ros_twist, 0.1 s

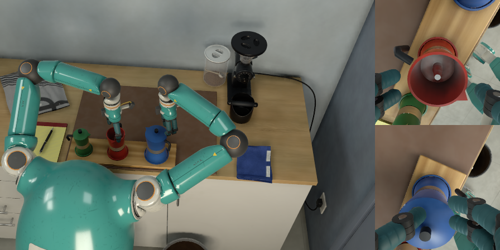R 401 -203 206, 1 0 -100, -79 -61 -1, 23, tips 0 -21 145, 12 19 146, -12 20 146. L 360 -5 169, 0 1 -100, -82 -57 0, 78, tips 0 48 145, 12 -47 146, -12 -47 146. Base. Camera -628 -481 1551, 61 12 -78, 24 -97 4

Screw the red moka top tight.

right_twist: {linear: {x: 0.000, y: 0.000, z: 0.000}, angular: {x: 0.00, y: 0.00, z: 0.00}}
right_gripper: {position: 0.023}
right_thumb: {thumb_x: 0.000, thumb_y: 0.000, thumb_z: 0.000}
right_index: {index_x: 0.000, index_y: 0.000, index_z: 0.000}
right_middle: {middle_x: 0.000, middle_y: 0.000, middle_z: 0.000}
left_twist: {linear: {x: 0.001, y: 0.000, z: -0.053}, angular: {x: -0.01, y: 0.00, z: 1.98}}
left_gripper: {position: 0.078}
left_thumb: {thumb_x: 0.000, thumb_y: 0.000, thumb_z: 0.000}
left_index: {index_x: 0.000, index_y: 0.000, index_z: 0.000}
left_middle: {middle_x: 0.000, middle_y: 0.000, middle_z: 0.000}
cmd_vel: {linear: {x: 0.000, y: 0.000}, angular: {z: 0.00}}
